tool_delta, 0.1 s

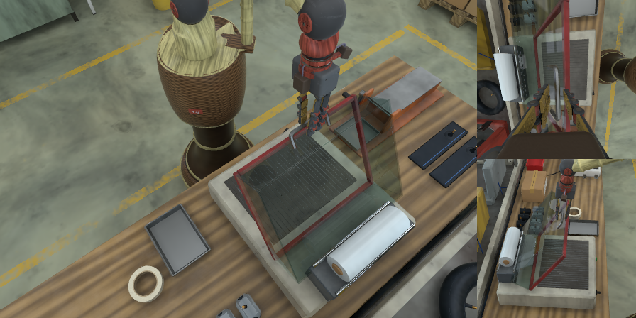R 155 617 468, 7 99 -9, -59 11 80, 30. Camera 1084, -3 86 51, 100 4 0

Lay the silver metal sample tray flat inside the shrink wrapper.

R500500491
